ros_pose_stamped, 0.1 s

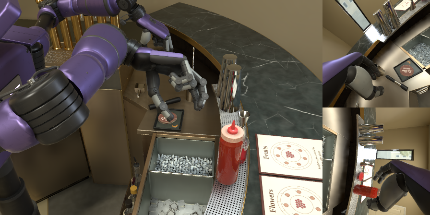R 720 119 1311, 47 -61 -64, 81 59 4, 87, tips 26 26 218, 41 138 220, 11 139 219, -17 70 115, -38 69 104. L 510 766 1163, -8 6 -99, -99 -8 8, 42, tips 27 -46 218, 41 -114 220, 11 -114 219, -17 -70 116, -37 -68 105. Camera 789 -719 1926, -14 80 -59, 99 15 -3
right_pose: {position: {x: 0.7199, y: 0.1193, z: 1.3107}, orientation: {x: 0.420, y: 0.802, z: -0.175, w: 0.386}}
right_gripper: {position: 0.0869}
right_thumb: {thumb_x: 0.0264, thumb_y: 0.0256, thumb_z: 0.2176}
right_index: {index_x: 0.0414, index_y: 0.1385, index_z: 0.2195}
right_middle: {middle_x: 0.0107, middle_y: 0.1390, middle_z: 0.2191}
right_ring: {ring_x: -0.0174, ring_y: 0.0700, ring_z: 0.1153}
right_little: {little_x: -0.0376, little_y: 0.0685, little_z: 0.1045}
left_pose: {position: {x: 0.5099, y: 0.7662, z: 1.1629}, orientation: {x: 0.733, y: -0.679, z: -0.051, w: 0.007}}
left_gripper: {position: 0.0420}
left_thumb: {thumb_x: 0.0267, thumb_y: -0.0456, thumb_z: 0.2180}
left_index: {index_x: 0.0410, index_y: -0.1135, index_z: 0.2196}
left_middle: {middle_x: 0.0107, middle_y: -0.1142, middle_z: 0.2193}
left_ring: {ring_x: -0.0172, ring_y: -0.0699, ring_z: 0.1163}
left_little: {little_x: -0.0374, little_y: -0.0680, little_z: 0.1046}

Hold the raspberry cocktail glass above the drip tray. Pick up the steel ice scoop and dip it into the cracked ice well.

right_pose: {position: {x: 0.7492, y: 0.1260, z: 1.2826}, orientation: {x: 0.358, y: 0.812, z: -0.154, w: 0.434}}
right_gripper: {position: 0.0867}
right_thumb: {thumb_x: 0.0264, thumb_y: 0.0246, thumb_z: 0.2178}
right_index: {index_x: 0.0414, index_y: 0.1386, index_z: 0.2195}
right_middle: {middle_x: 0.0106, middle_y: 0.1391, middle_z: 0.2191}
right_ring: {ring_x: -0.0174, ring_y: 0.0700, ring_z: 0.1150}
right_little: {little_x: -0.0370, little_y: 0.0682, little_z: 0.1050}
left_pose: {position: {x: 0.4917, y: 0.7749, z: 1.1290}, orientation: {x: 0.735, y: -0.675, z: -0.061, w: 0.010}}
left_gripper: {position: 0.0364}
left_thumb: {thumb_x: 0.0267, thumb_y: -0.0496, thumb_z: 0.2180}
left_index: {index_x: 0.0410, index_y: -0.1125, index_z: 0.2196}
left_middle: {middle_x: 0.0107, middle_y: -0.1132, middle_z: 0.2193}
left_ring: {ring_x: -0.0172, ring_y: -0.0699, ring_z: 0.1153}
left_little: {little_x: -0.0364, little_y: -0.0680, little_z: 0.1046}
